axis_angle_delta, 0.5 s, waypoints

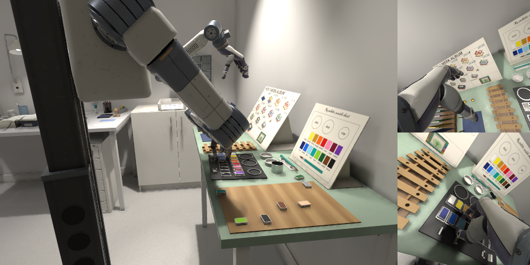R 427 101 24, -1 0 -100, 94 -34 -1, 16, tips 15 26 124, 15 68 125, 6 45 63, -10 43 56, -22 42 51. L 569 258 348, 0 0 -100, -100 0 0, 96, tips 15 12 123, 21 -106 124, 4 -106 125, -13 -107 122, -28 -104 102. Base. Camera 36 -726 398, 32 91 -28, 94 -34 -3

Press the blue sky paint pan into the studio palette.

right position: -0.8 0.2 1.3; gripper: 2.6; thumb: 0.0 -0.7 0.0; index: 0.0 0.7 0.0; middle: 0.0 -0.1 0.6; ring: 0.0 -0.1 0.5; little: 0.0 -0.1 0.4
left position: 0.0 0.0 0.0
base: 0.0 0.0 0.0
